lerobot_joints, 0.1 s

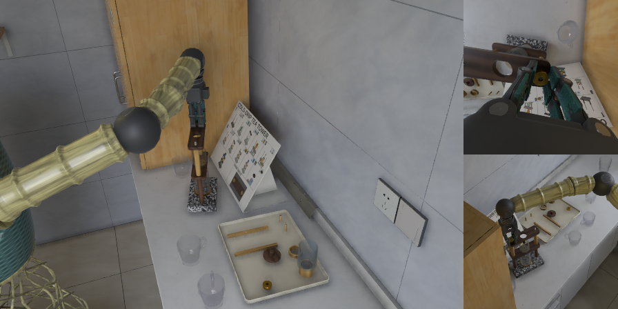R joints 110 6 80 71 111 90 -90, 808 173 1090, -1 -1 -100, 44 90 -1, 24. Torso joints 593. Camera 519 -1140 1775, 25 81 -53, 94 -33 -4
{"j1.pos": 109.7, "j2.pos": 5.8, "j3.pos": 80.5, "j4.pos": 70.7, "j5.pos": 111.0, "j6.pos": 90.2, "j7.pos": -90.5, "grip.pos": 22, "t1.pos": 593.1}

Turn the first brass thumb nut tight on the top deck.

{"j1.pos": 111.2, "j2.pos": 5.6, "j3.pos": 78.1, "j4.pos": 70.9, "j5.pos": 113.0, "j6.pos": 88.4, "j7.pos": -65.4, "grip.pos": 17, "t1.pos": 593.0}
